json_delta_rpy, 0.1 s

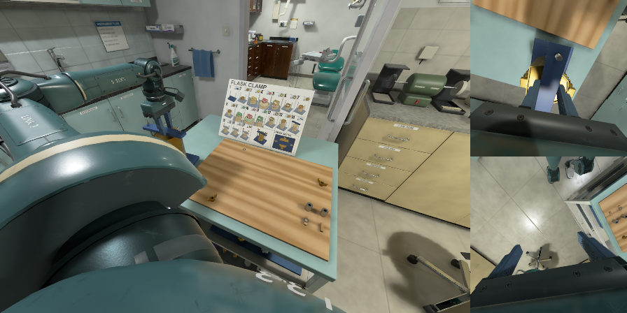R 384 -243 326, 0 0 -100, 0 100 0, 110. L 232 661 182, 0 1 -100, -87 -50 0, 34. Base. Head 50 40. Camera 83 66 516, 49 59 -65, 77 -64 0

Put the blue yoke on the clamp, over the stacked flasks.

{"left": {"position": {"x": -0.1, "y": 0.2, "z": -2.8}, "grip": 0.21}}
